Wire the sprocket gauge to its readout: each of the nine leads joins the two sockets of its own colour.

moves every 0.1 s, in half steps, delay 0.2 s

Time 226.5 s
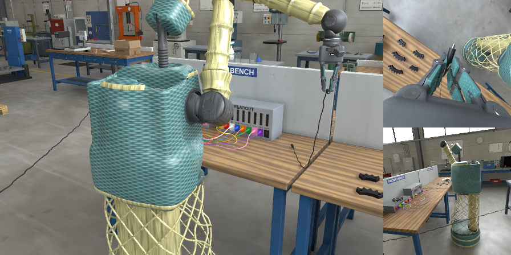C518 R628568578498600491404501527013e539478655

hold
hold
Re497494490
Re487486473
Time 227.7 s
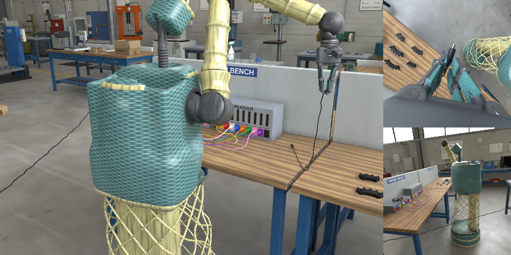C518 R627570585499600491402500517013e533476652

R487534587502462500500e442482463
R489534590504462500500e440464421
R489534592504460500500e452470425
R491534594502460500500e467480442
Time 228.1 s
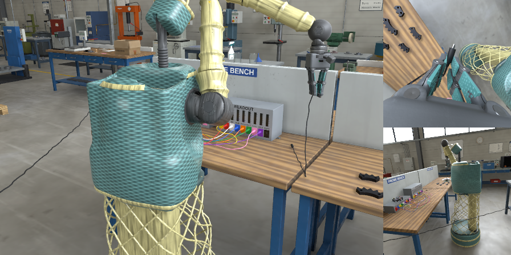C518 R625578604501600490401500490013e524477655

R491534596502460500500e478488465
R491534594504462500500e487494483
R491534592504462500500e492496492
R491532592502462500500e498496494
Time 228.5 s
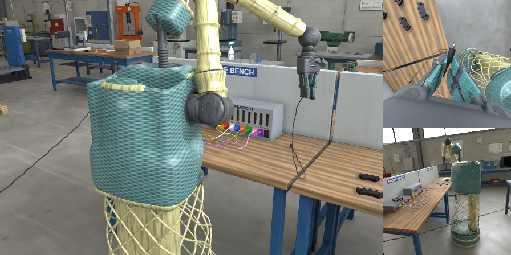C518 R623585624503600491408499461013e516473645

R491534592502460500500e502496496
R491534592504460500500
R491534594504462500500
R491534592502462500500
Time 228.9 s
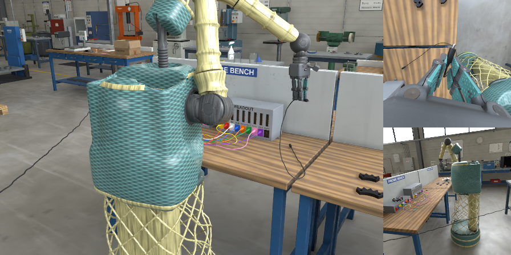C518 R621593643505600493423499437013e515473645

R491534594502460500500
R491534594502460500500
R491534592502460500500
R491536592504462500500
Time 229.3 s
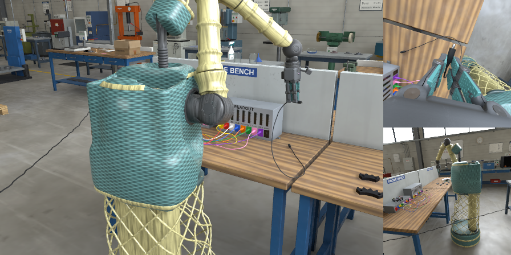C518 R619601663507600494444499417013e518473647

R489540590504462500500
R489544588502460500500
R488546585502460500500
R486550581502462500500
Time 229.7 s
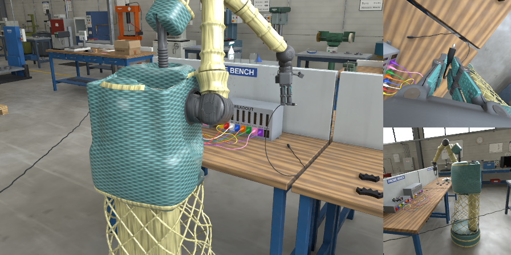C518 R616609682508600497470500405013e525475650

R486554579502462500500
R486558575502460502500
R484562573502460502500
R482566571502462500500
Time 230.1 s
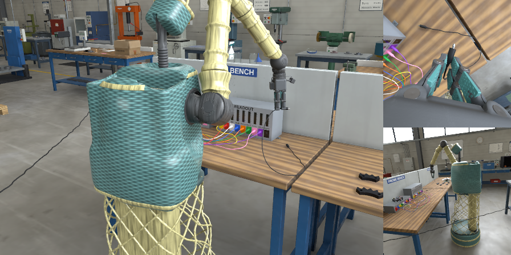C518 R613620700508600499498499400013e534478656

R480568571502462500500
R480566571502460500500
R482568569502460500500
R482568569502460500500
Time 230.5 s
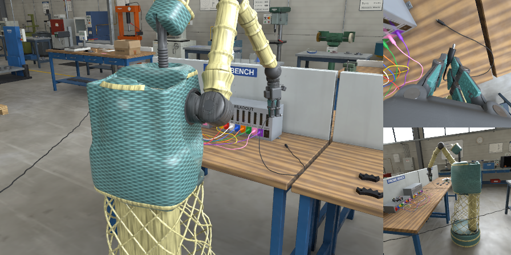C518 R609635715507600501527499404013e544484665

R482568569502462500500
R482568569502462500500
R482566571502460500500
R484566571502460500500
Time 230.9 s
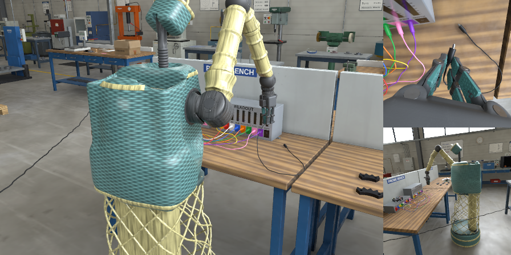C518 R605649729507600503553499415013e554492675

R484566571502462500500
R487566565502466500500
R491564556502472500500
R496554532502484500500
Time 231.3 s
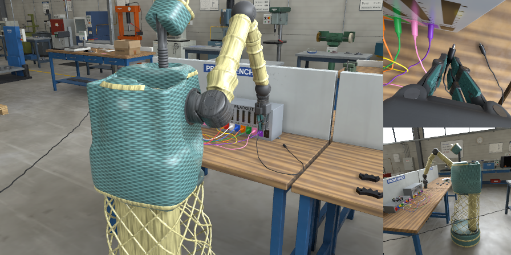C518 R601664744505600505575500434013e562504685

R499540510
R500520500
hold
hold
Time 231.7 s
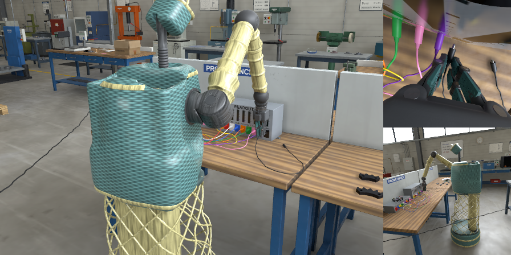C518 R600675750504600506581500442013e567514692

hold
hold
R500500498
R500498498
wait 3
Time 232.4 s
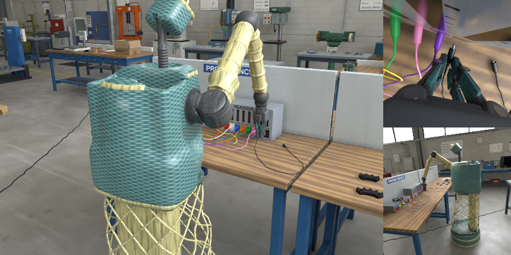C518 R600675750504600507581500442013e567514692

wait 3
R502500496
R506502492
R506502492
R506502492
R504500494
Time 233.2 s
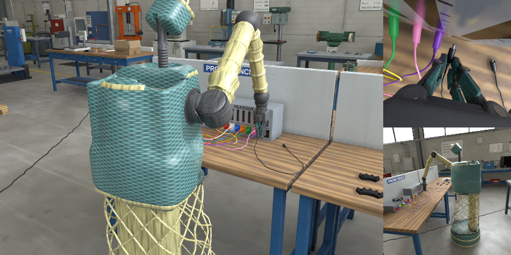C518 R601675749504600507581500442013e568514692

hold
hold
hold
R504500504
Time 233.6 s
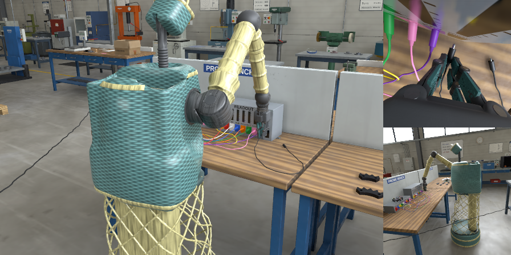C518 R602675748504600507581500442013e569514692

R510500509
R511500511
R509500511500500498500
R509500513502500496500
R509498515504500496500
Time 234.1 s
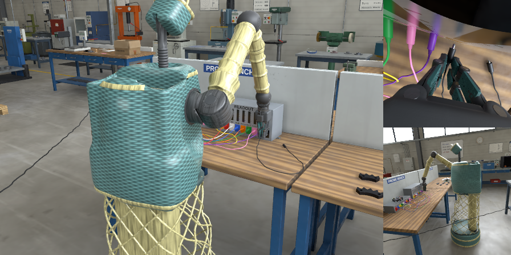C518 R604675750504600507581500442013e569515692

R513498519506500496500
R517498525
R515500515
hold
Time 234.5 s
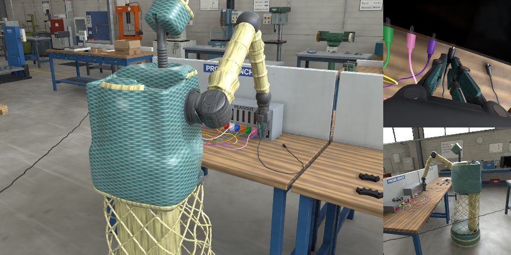C518 R604675751505600507582500442013e569516693

R508498504
R504498500500500498500
hold
hold
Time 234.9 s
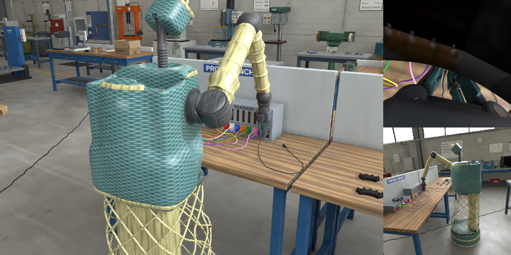C518 R605675753506599508582500442013e570516693

R502498498
R502498496
hold
R500498496
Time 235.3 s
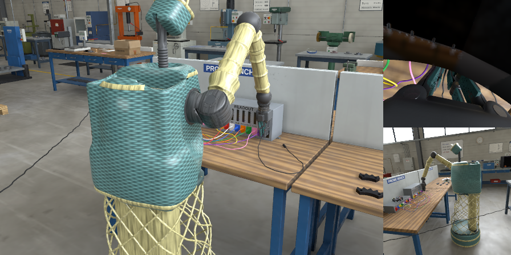C518 R605675753506599508582500443013e570516693

hold
hold
R500498496498502500511
hold
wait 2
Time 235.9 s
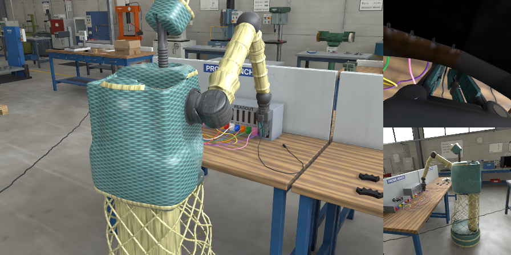C518 R605675752506599508582500443019e569516693

R496488498
R493466488500496500500
R496448470500488500500
R503446448500474500500
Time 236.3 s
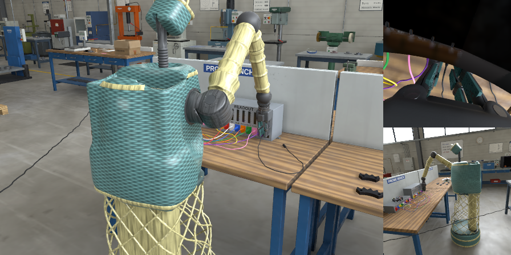C518 R605674752506600508582499442024e568515693

R517454441500464502500
R533466446500460502500
R552480459498460502532
R566490469498460500500
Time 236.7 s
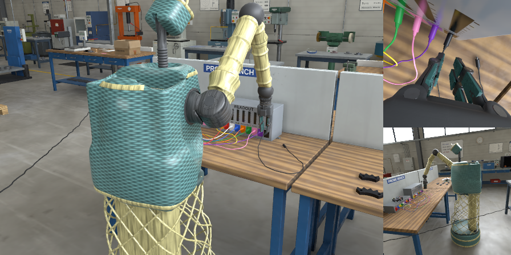C518 R606664743505599509590500457024e573505681

R573500474498462500500
R573510474498462500500
R566526471498462500500
R553546473500466500500
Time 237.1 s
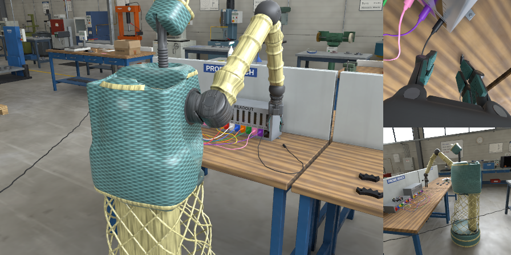C518 R619661735502600509599500485056e589505668

R533554478500476500500
R515550489500488500500
R502532498
R496514500
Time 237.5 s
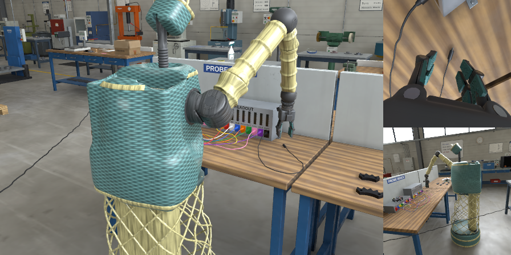C518 R631669730499600508600500510056e604513662

hold
hold
hold
hold
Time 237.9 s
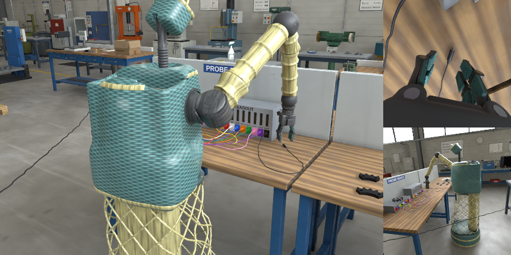C518 R631674729499600508599500511056e606516664

hold
R498498502
hold
R500500500
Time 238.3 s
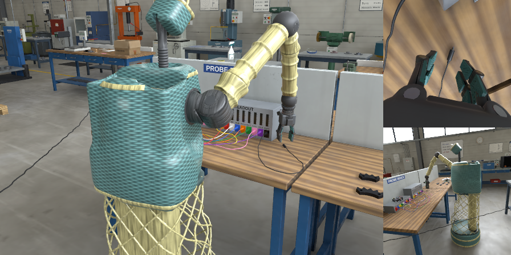C518 R631674729499600509599500511056e606516664

hold
R500502498500500500468
R504520494
R509540488500502500500
R509550488
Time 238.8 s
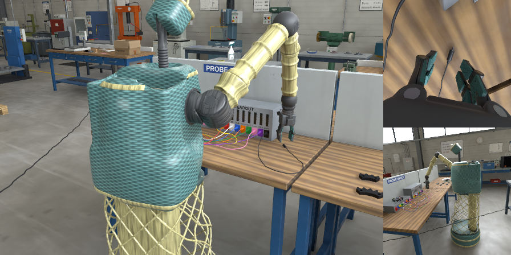C518 R632674729499600509599500511056e606516664

R504548494
R500534498
R498520500
hold
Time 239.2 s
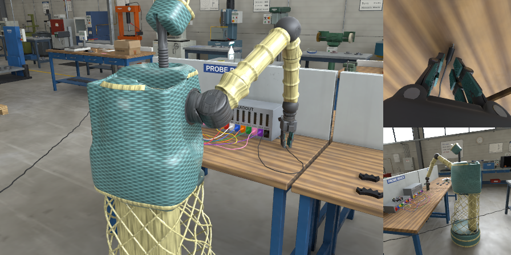C518 R633684728499600508599500510024e609523667

hold
R500506498500502500490
R500506498500502500490
R498506500500500500490
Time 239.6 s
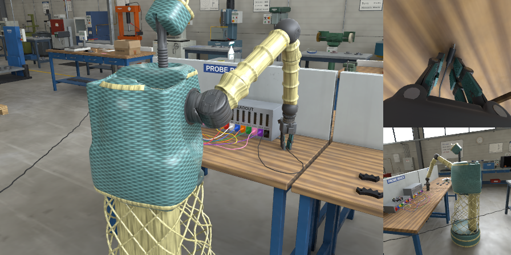C518 R633685728499600508599500510024e609524668

R500504500502500500486
hold
hold
hold
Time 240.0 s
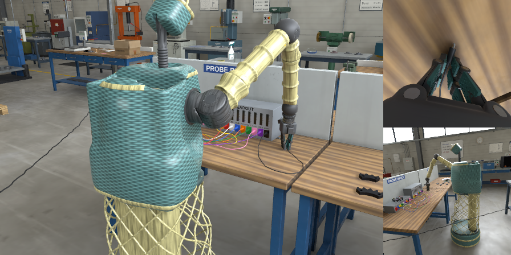C518 R633686727499600508600500510014e609524668

hold
R498480502500500500500
R494452506500502500500
R475422517500506500500
R454410530500510500500
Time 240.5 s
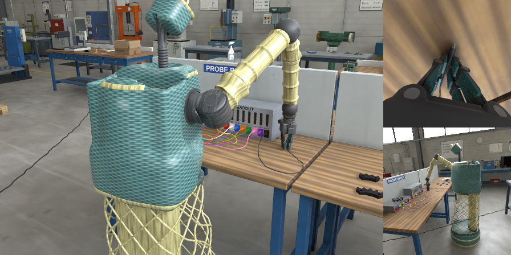C518 R633685727499600508600500509013e609523667

R438416543498512500500
R425432552498514500500
R417456558500516500500
R409474561500516500500
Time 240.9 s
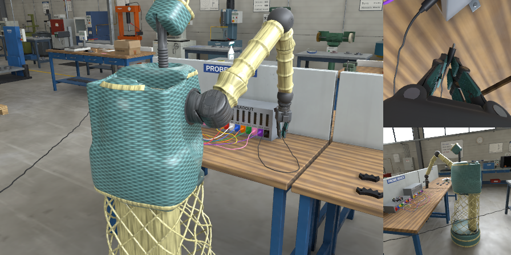C518 R625667733500600509600500503013e598511666

R405488561500514500500
R405494563500512500500
R405498563500514500500
R405500563500514502500
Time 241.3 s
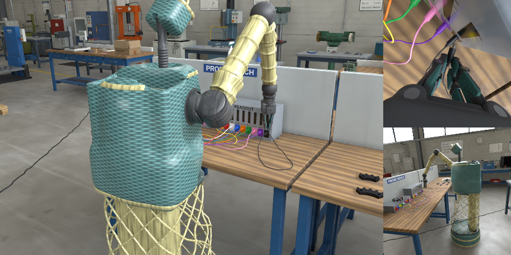C518 R606661746501600508600499491013e580505676

R405502563500514502500
R406500565502514500500
R404498565502512500500
R405498563500512500500
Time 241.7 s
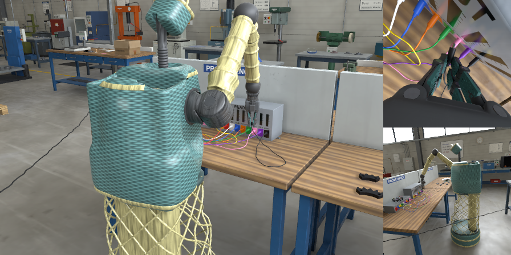C518 R588661757502600507598500482013e563507687

R407500561500514500500
R405500563500514500500
R405500563500514500500
R405500563502514502500e449524525
